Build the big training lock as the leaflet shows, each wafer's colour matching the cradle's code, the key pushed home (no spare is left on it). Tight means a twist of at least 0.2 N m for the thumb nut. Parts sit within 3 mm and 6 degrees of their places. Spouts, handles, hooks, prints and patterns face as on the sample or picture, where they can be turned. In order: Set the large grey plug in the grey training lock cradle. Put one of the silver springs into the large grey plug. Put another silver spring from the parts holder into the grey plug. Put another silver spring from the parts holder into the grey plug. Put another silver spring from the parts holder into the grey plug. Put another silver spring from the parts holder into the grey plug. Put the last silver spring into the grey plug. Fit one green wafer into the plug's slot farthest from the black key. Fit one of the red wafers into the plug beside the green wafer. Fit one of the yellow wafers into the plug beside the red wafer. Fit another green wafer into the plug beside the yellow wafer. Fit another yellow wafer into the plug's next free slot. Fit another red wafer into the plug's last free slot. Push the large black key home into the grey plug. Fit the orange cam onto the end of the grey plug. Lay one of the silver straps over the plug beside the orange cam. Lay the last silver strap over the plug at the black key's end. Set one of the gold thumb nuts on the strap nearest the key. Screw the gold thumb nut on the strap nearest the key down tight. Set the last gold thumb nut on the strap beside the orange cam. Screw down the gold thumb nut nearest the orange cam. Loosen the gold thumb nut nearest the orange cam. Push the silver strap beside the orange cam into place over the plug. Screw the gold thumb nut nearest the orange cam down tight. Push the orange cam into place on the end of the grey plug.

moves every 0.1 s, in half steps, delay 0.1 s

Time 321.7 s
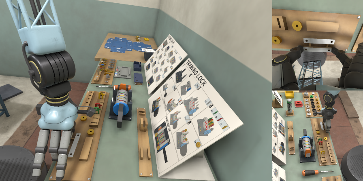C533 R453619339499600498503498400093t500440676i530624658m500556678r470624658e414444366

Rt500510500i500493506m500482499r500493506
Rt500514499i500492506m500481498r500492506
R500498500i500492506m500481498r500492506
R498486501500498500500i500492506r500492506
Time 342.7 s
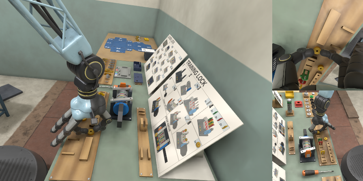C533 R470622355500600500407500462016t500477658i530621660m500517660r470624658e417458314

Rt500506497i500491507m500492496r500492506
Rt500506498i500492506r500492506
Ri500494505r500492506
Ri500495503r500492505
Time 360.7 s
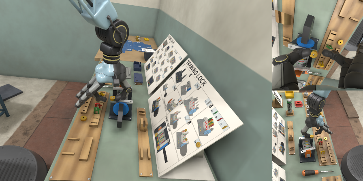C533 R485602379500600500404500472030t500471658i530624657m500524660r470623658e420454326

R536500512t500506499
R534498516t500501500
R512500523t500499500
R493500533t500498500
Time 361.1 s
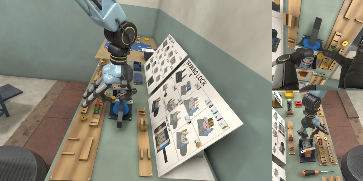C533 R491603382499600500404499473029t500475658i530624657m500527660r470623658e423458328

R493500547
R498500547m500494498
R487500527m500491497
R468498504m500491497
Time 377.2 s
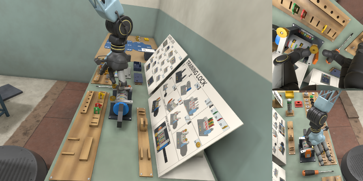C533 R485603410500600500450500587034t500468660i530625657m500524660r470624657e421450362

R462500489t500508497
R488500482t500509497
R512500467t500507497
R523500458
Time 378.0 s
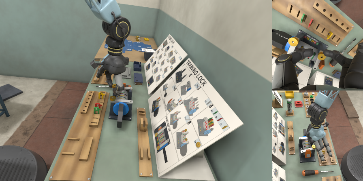C533 R488603406500600500450500586033t500474658i530625657m500530661r470624657e421450359

R534500518m500494499
R512500523m500493498
R489498531m500493498
R479498534m500497499
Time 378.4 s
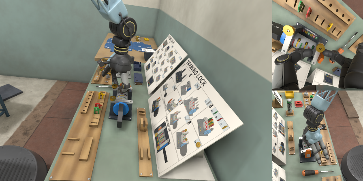C533 R490603410500600500450500587027t500473657i530625657m500524660r470624657e423452362

R476500519m500501500
R473500496
R462502484
R452502487t500505499
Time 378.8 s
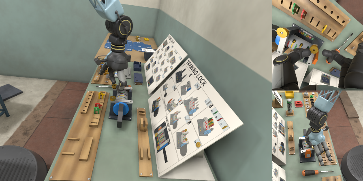C533 R485603410500600500450500587033t500468659i530625657m500524660r470624657e421450362

R460500489t500508498
R488500482t500509498
R513500466t500508498
R523500458t500504499
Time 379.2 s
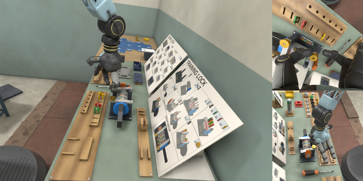C533 R482603406500600500450500587026t500475658i530625657m500524660r470624657e419448360

R525500475t500499500
R527500504t500497500
R530500522
R540500524t500498500
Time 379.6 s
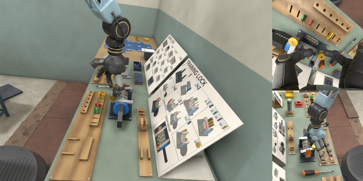C533 R487603405500600500450500586032t500474658i530625657m500530661r470624657e421450359

R534500518m500494498
R511500521m500493498
R489500531m500493498
R480498535m500497499
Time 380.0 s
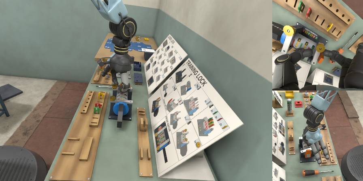C533 R490603410500600500450500587027t500473658i530625657m500524660r470624657e423452362

R477498521m500501500
R471500497
R462502484
R452502487t500506499
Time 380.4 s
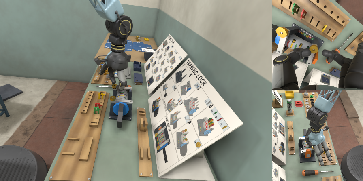C533 R485603410500600500450500587033t500467659i530625657m500524660r470624657e421450362

R460500489t500508498
R487500480t500509497
R513500466t500508497
R523500458t500504499
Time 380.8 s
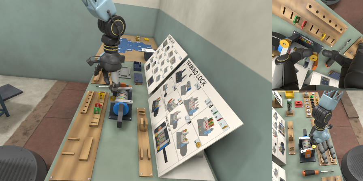C533 R482603406500600500450500587026t500475657i530625657m500524660r470624657e419448360

R525500475t500499500
R527500504
R530500522
R539500522
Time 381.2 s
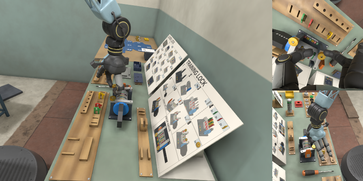C533 R488603406500600500450500586032t500474657i530625657m500530661r470624657e421450359

R534500518m500494499
R512500523m500493498
R489500531t500499501m500493498
R479498534m500497499
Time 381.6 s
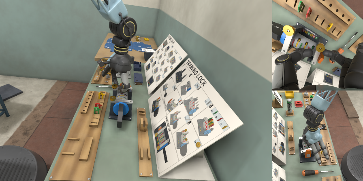C533 R490603410500600500450500587027t500474657i530625657m500524660r470624657e423452362

R476498519m500501500
R471500497
R461502487t500503499
R453502489t500506498
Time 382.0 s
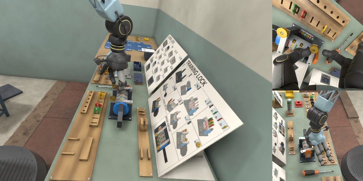C533 R484603410500600500450500587034t500467660i530625657m500524660r470624657e421450362

R462500489t500508497
R487500480t500509496
R512500467t500508497
R524500460t500504498
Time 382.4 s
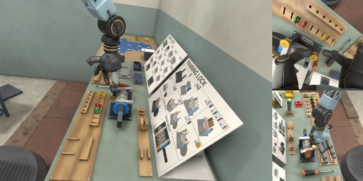C533 R482603406500600500450500587026t500475657i530625657m500524660r470624657e419448360

R525500475t500499500
R527500504t500497501
R530500522
R539500522
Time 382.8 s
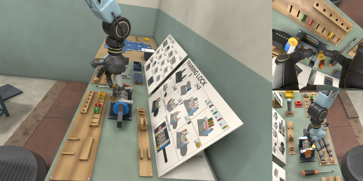C533 R487603405500600500450500586032t500474657i530625657m500529661r470624657e421450359

R534500518m500494499
R512500523m500493498
R489500531m500493498
R479498534m500498499
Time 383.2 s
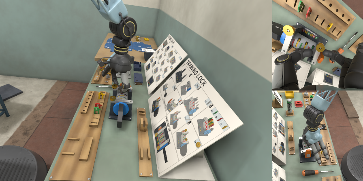C533 R490603410500600500450500587027t500473657i530625657m500523660r470624657e423452362

R476498519m500501500
R471500497
R460502485
R452502487t500506499
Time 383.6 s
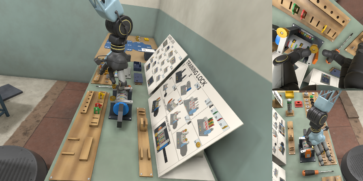C533 R485603410500600500450500587033t500467659i530625657m500524660r470624657e421450362

R462500489t500508498
R490500481t500509497
R508500473t500507497
R508500480t500503499
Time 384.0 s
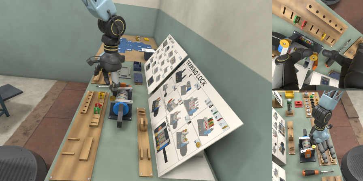C533 R481603406500600500450500587026t500475657i530625657m500524660r470624657e418448360

Rt500499500
R498500501t500498501
hold
hold
R510500485t500499500
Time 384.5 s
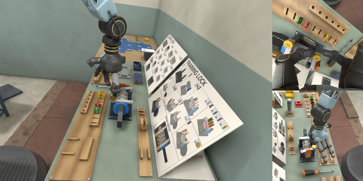C533 R482603405500600500450500587027t500474658i530625657m500524660r470624657e419448360

R523500474
R528500489
R529500516
R536500526
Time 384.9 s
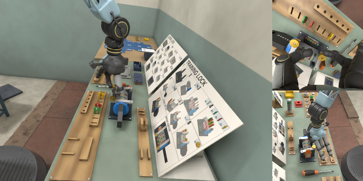C533 R485603403499600500450500587031t500474658i530625657m500528661r470624657e421450359

R541500521m500494499
R522500520m500493498
R497500529m500492498
R482498534
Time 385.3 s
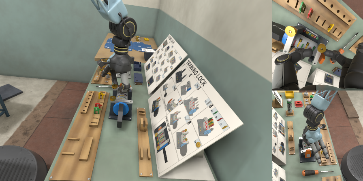C533 R491603408499600500450500587028t500473657i530625657m500525660r470624657e423453362

R477498528m500499500
R473500505m500502500
R467502488
R455502483t500505499
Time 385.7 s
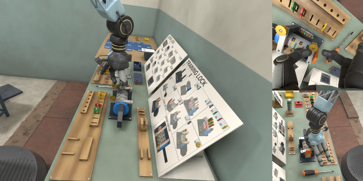C533 R487603411500600500450500587031t500469659i530625657m500523660r470624657e421450363

R454502491t500507498
R477502487t500508498
R504500473t500508497
R519500460t500506498
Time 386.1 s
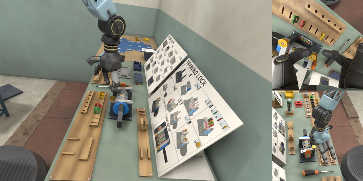C533 R481603408500600500450500587028t500473658i530625657m500524660r470624657e418448361

R524500464t500501500
R528500492t500498501
R530500518t500497501
R536500524m500498500
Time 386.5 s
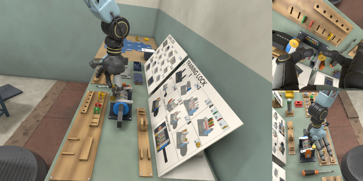C533 R486603404500600500450500586031t500475658i530625657m500529661r470624657e421450359

R539500518m500495499
R521500518m500493498
R497500529m500492498
R482500534m500494498
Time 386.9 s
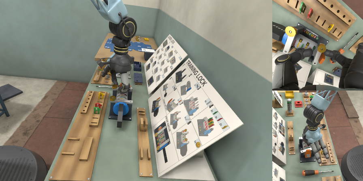C533 R491603408499600500450500587029t500473658i530625657m500525660r470624657e423453362

R477500528m500499500
R473500505m500502500
R467500488
R456502485t500505498
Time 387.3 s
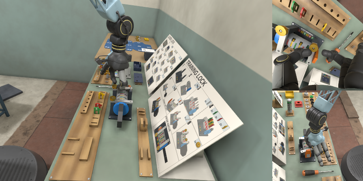C533 R487603411500600500450500587031t500468660i530625657m500523660r470624657e421450363

R454500491
R476500485t500508497
R504500473t500508497
R522500461t500506498
